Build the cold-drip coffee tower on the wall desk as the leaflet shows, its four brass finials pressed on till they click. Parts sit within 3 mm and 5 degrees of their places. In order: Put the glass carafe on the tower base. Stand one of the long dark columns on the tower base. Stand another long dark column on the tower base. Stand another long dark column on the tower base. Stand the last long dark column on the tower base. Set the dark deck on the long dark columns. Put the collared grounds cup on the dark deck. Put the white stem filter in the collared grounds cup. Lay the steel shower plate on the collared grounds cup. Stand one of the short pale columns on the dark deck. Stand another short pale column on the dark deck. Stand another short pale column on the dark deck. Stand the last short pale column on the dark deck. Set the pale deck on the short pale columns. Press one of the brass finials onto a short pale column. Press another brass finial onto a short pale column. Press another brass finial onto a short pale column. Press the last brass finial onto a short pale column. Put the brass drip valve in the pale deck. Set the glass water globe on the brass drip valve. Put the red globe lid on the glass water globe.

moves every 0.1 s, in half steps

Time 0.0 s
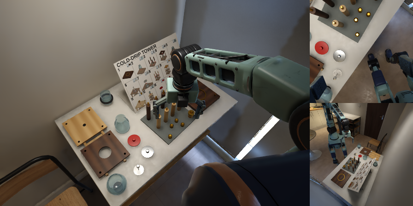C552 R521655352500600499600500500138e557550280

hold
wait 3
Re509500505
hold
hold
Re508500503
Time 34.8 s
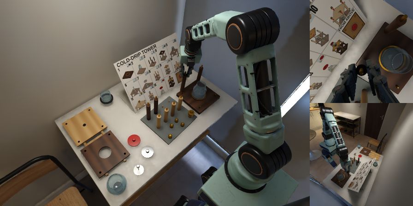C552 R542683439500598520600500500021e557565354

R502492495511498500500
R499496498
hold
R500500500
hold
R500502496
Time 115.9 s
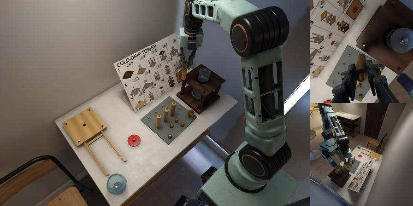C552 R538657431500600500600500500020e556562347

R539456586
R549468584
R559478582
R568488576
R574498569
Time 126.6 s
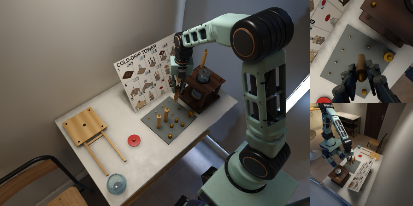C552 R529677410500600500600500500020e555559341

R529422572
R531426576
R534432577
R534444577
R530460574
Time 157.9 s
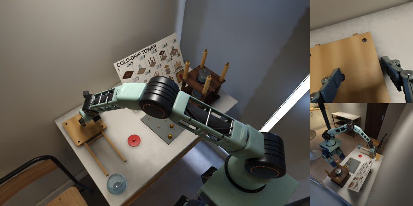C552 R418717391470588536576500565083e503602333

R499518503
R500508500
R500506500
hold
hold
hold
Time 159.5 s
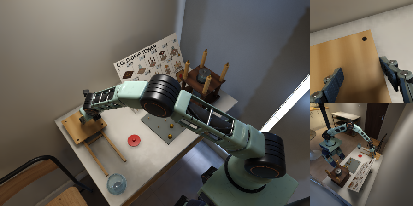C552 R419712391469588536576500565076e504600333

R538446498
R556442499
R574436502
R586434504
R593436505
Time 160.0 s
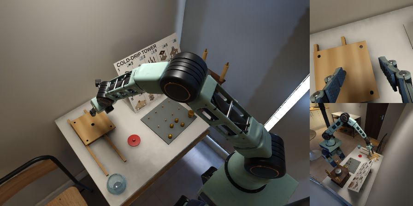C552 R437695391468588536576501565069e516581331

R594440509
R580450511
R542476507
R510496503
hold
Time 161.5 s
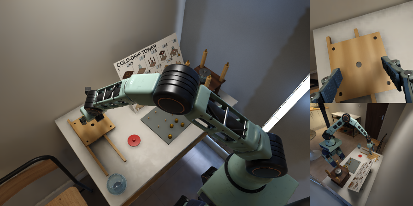C552 R425699379470588536577500564083e512583324

R428546462
R440542468
R459536478
R474528485
R489514494
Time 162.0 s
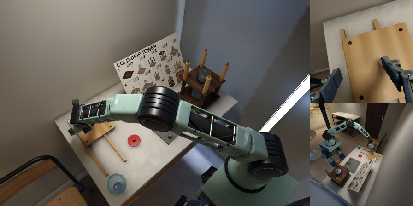C552 R413708372470588536577500564083e502597320

hold
R500498500500500500500
hold
hold
R499510507
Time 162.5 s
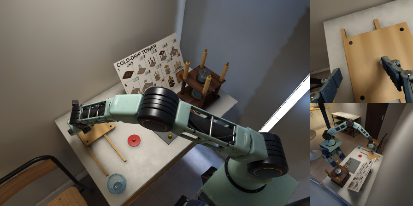C552 R412709372470588536577500564083e502598320

R496522512500502500500
R493532514
R490534513
R493530509
R497520503
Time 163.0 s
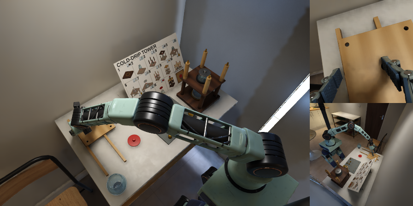C552 R411717375471588536577500563083e499605322

R499510498
R499506498
hold
hold
hold
R500500500500502500483
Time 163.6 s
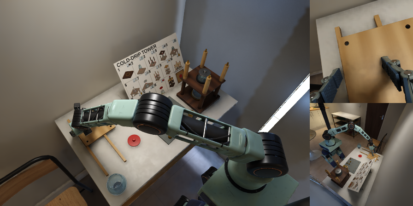C552 R411718375470588537577500563083e498606322

hold
R500500500
hold
hold
hold
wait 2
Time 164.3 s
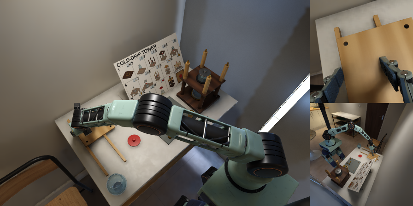C552 R411718375471588537578500563076e498606322

R500486500
R501470502
R508456503500504500500
R517454504500512500500
R527448508500518500500
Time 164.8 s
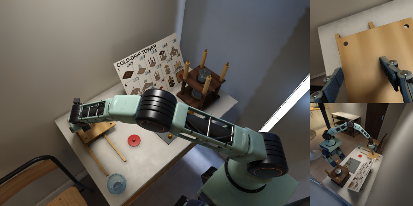C552 R413709376472588538581500558076e500601321

R541436516500522500500
R556428520499526498500
R566424523499528498500
R571426527499530498500
R577428529500532500500
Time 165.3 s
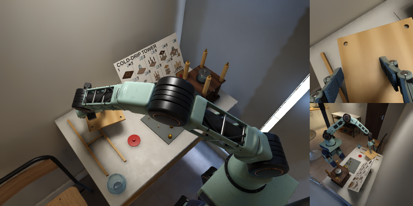C552 R429689382482588543593501536076e509586317

R579432528502532499500
R581432530501532497500
R581436530499530498500
R582440531499530498500
R585442532501530497500
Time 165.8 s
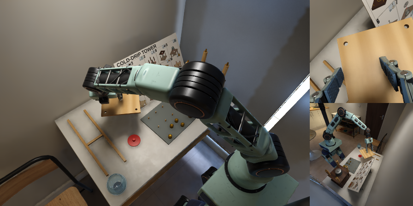C552 R452671390496588547600501507076e520573314

R586442530501532497500
R588446531499532498500
R589448533500530500500
R590452535500530500500
R592452534499532498500
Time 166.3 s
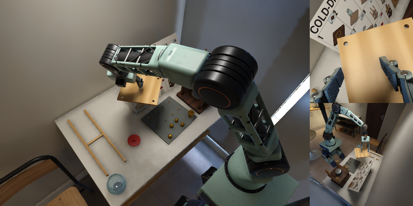C552 R474658398507589546598502481076e531564314

R592456534501532497500
R594460535501530497500
R596464534499530498500
R593466533499530498500
R596470534499530498500
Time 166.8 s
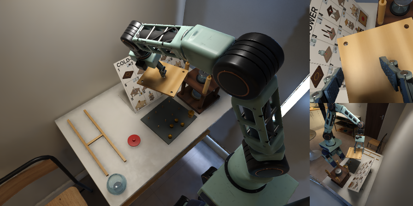C552 R502647409522589541587501451076e540559316

R596474534500530500500
R599478535502530499500
R599484535501530497500
R591492532499528498500
R577498529500524500500
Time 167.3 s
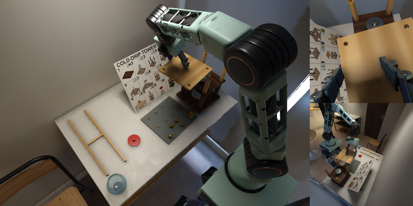C552 R528643418532589533571501429076e546557320

R558504520499518498500
R538508513499512498500
R517506506
R505502502502502499500
hold
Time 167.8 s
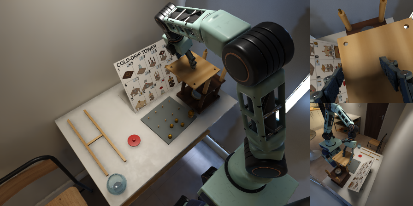C552 R535644420535588531565501424076e545557322

R497498499
hold
hold
R515500515
R533500532
R549504547497502499500
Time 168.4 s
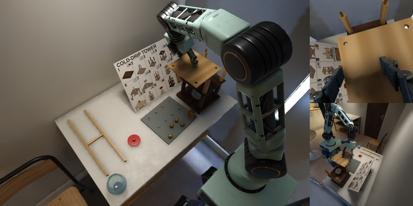C552 R538644424535588531565501424076e545557324

R559508554
R561512559
R560512558
R552514548500502500500
R539512538
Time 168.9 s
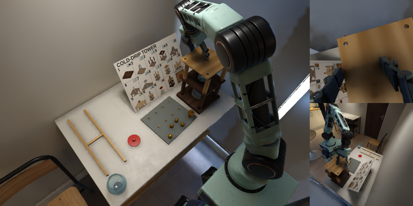C552 R554647439536589529564499423076e544561335

R526510526
R518506517501500497500
R509502507
hold
hold
hold
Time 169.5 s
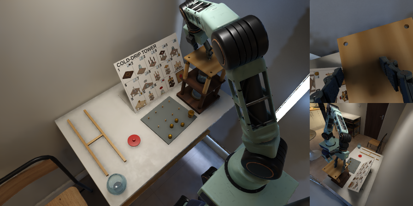C552 R558649443537588529563499423076e544563339

hold
R500502500
R500506500
R502510499
R502510499
R500508500
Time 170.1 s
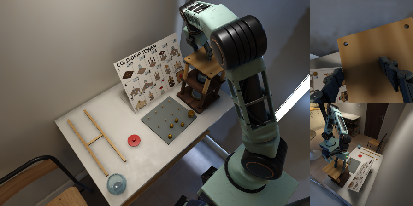C552 R558651443537588529563499423076e543563339

R498508501
R498510501
R500510500
R502510499
R499510498
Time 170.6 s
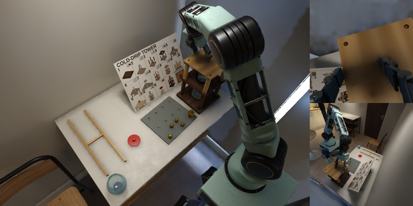C552 R558654443537588529563499423076e542564340

R499508498
R500506500
R500506500
R500506500
R500504500
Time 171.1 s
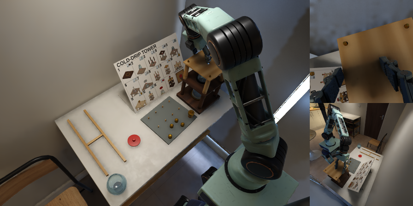C552 R558656443537588529563499423076e542564340

R500502500
R500504500
R499504498
R499506498
R500508500
R500500500
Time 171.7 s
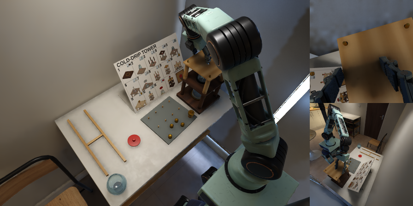C552 R558656443537588530563499423076e542565340

hold
hold
hold
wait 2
R500500500498500501510
R500500500498500501505
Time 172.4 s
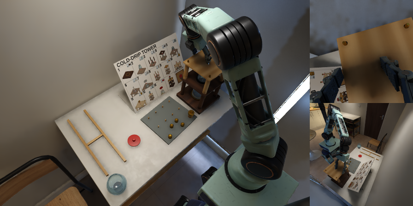C552 R558656443537588529563499423083e542564340

hold
hold
hold
hold
R500492500
R500478500
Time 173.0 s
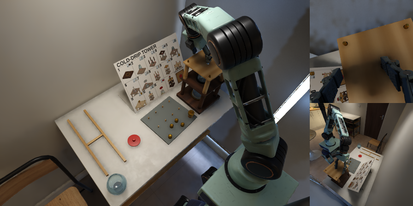C552 R558655443537588529563499423082e542564340

R497468493501502502500
R492466481500506504500
R485468467498508505500
R474468452497512508500
R466474434496516510460
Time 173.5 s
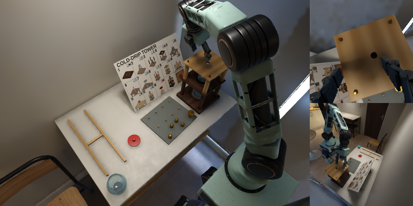C552 R553646434534591525557502418081e546560334

R459488420495518513460
R456506414495518513460
R456526414495518513470
R459544420495520513500
R462558427495520513500
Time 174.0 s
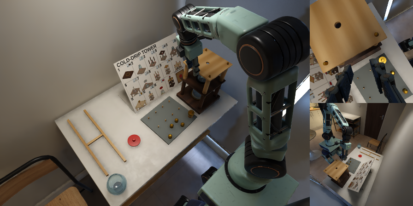C552 R542652412526595516541504409038e552555323

R465570435493518514500
R470578441493518514500
R473584449495520515500
R475588454495520515500
R478590462495518515500
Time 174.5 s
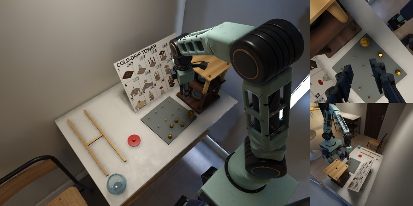C552 R534675397516598508524504403038e549556323

R483592468495518513500
R487594473495518513500
R489598479495518515500
R491592484495518515500
R495584489496516512500
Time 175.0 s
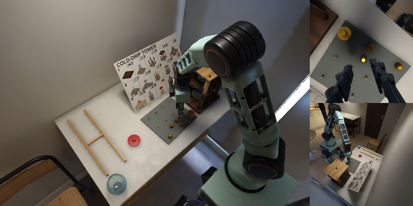C552 R531701391505600501506501400038e539563332

R498566494497512510500
R498548496497508510500
R499530498499506507500
hold
hold
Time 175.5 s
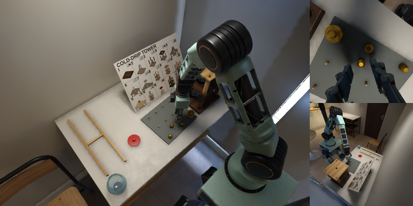C552 R531710390499600500500500400038e538567341

hold
R500500500
R500506500
R501516502
R501526502
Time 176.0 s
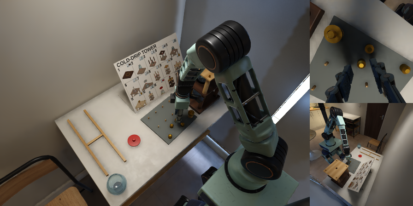C552 R531712390499600500500500400038e537568342

R500536500501500497500
R500536500
R500526500
R501516502
R500508500
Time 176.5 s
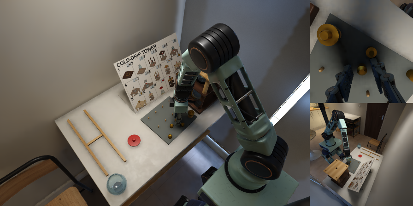C552 R531719390501600500500500400038e534573347

R499504498
hold
hold
hold
R500500500500500500473
hold
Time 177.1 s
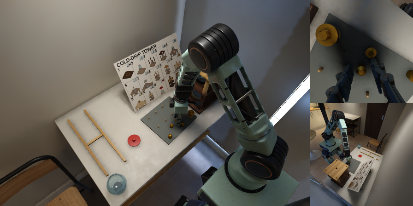C552 R531720390500600500500500400033e534573347

hold
hold
hold
hold
R500492500
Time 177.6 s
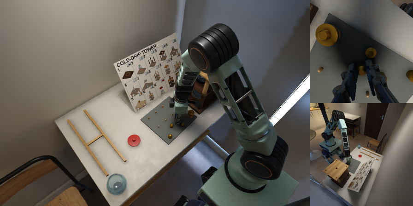C552 R531720390501600500500500400019e534573347

R500478500
R501464502
R501458502
R500446504
R499432509
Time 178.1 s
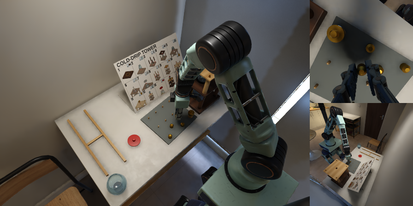C552 R531708391500600501500501400019e537567341

R500418517
R503408523
R505402533
R505400539
R507404545
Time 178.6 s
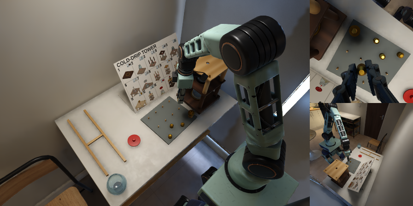C552 R532682399500600500500500400019e546559331

R511408549
R514410557
R516414560
R519418563
R525420567
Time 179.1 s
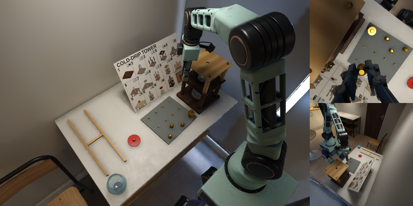C552 R536658415500600500500500400019e551557332

R531426570
R534434573
R540440577
R548448580
R556460579
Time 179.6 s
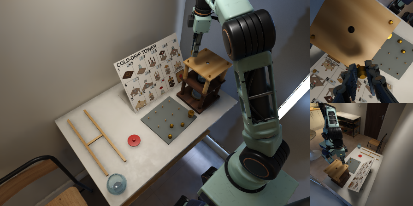C552 R547640435500600500500500400018e551563346

R563470580501500502500
R568486578
R573502574
R571520564
R563534550
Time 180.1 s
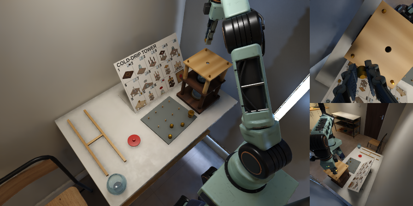C552 R566640454499600499500499400018e557574366

R546540533
R526536517
R509526507
R503512501
hold
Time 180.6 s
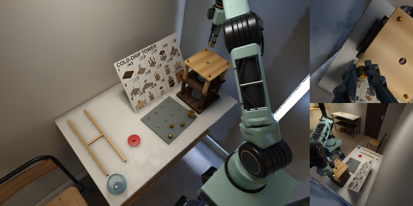C552 R571647458499600500500500400018e560578371

hold
hold
R496502502
R494504502
R490506502
R489506500
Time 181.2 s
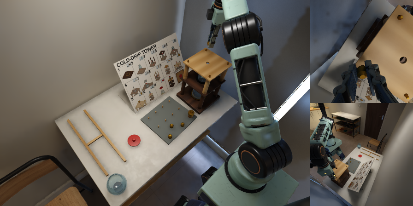C552 R570648458499600500500500400018e559578371

R489506500
R492506501
R492506501
R492506501
R496508500
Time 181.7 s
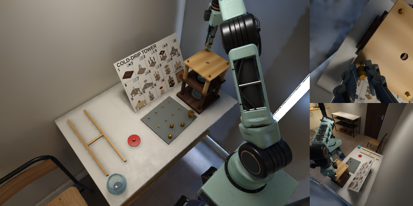C552 R568650458499600500500500400018e558579371

R497510499
R500512500
R500510500
R500510500
R500510500
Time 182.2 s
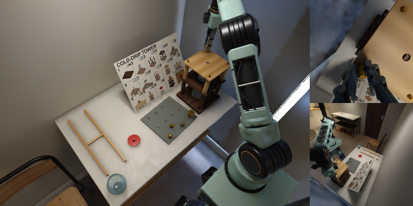C552 R567653458499600500500500400018e558579371

R500508500
R500506500
R500506500
R500506500
R500504500
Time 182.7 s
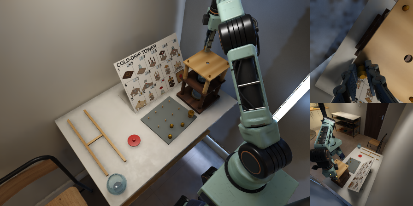C552 R567654458499600500500500400018e557579371

R500504500
R500506500
R500508500
R500500500
hold
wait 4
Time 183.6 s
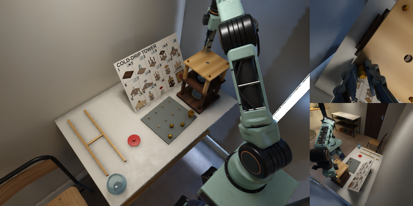C552 R567654458499600500500500400018e557579371

R500500500500500500510
R500500500500502500509
hold
hold
R500496500
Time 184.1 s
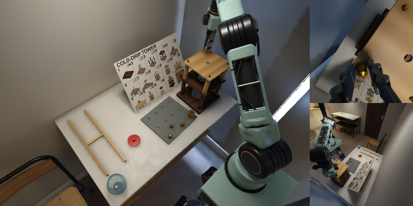C552 R567654458499600500499500400027e557579371

R500484500
R501474502
R501478502
R500490500499500498500
R500496500
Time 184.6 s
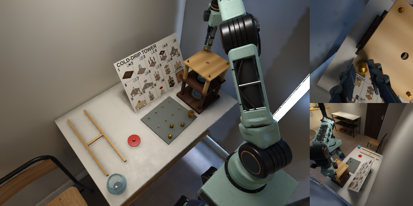C552 R567650458500600500499500400027e558579371

hold
R500500500
R500500500500500500473
hold
hold
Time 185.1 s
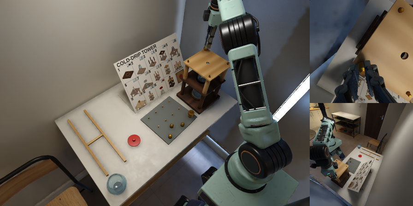C552 R567650459500600500499500400007e558579371

hold
hold
hold
R500504500
R500508500
R500514500
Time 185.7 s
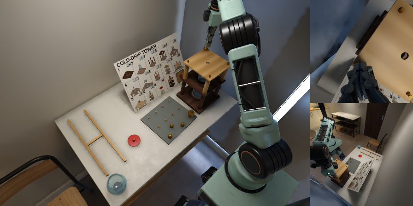C552 R567650459500600500499500400000e558579371

R500518500
R500524500
R500530500
R500534500
hold
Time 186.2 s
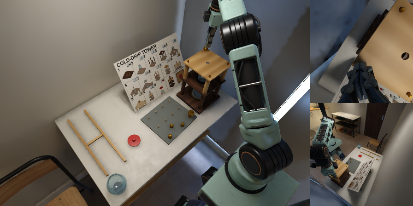C552 R567650458499600502499502400000e558579371

hold
R500540500
R500544500
R500546500
R498546501495500498500
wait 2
R501552502
